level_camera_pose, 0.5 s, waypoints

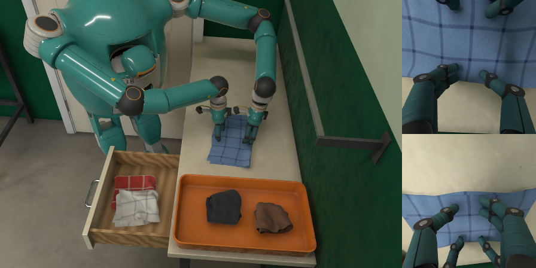R 112 961 922, 10 99 4, 12 -5 99, 36, tips 0 -27 146, 12 26 147, -12 26 147. L 221 961 910, -12 99 -3, 13 5 99, 36, tips 0 27 146, 12 -26 147, -12 -26 147. Base. Camera 1760, 3 72 69, 100 -4 0
R528740481510599504512495599036t500500500i500500500m500500500 L555740477488599497513505599036t500500500i500500500m500500500 B500500500

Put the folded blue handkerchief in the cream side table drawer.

R528741481510599504512495599026t500505500i500495500m500495500 L555741477488599496513505599026t500495500i500505500m500505500
